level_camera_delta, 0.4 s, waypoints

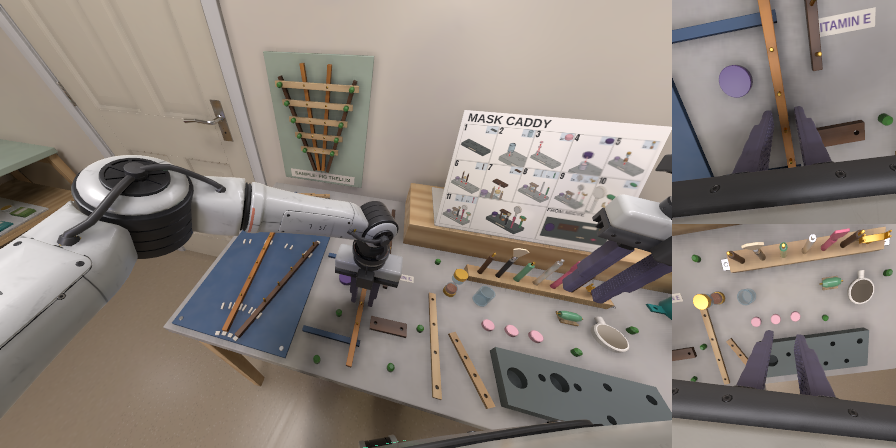R 430 350 195, 0 100 1, 86 0 -51, 30. L 66 524 264, 0 100 -1, 96 0 -28, 30. Base. Head -7 45. Camera 548, 0 71 71, 100 0 0

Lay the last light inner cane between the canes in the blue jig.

L500500500500500500470 B500500500
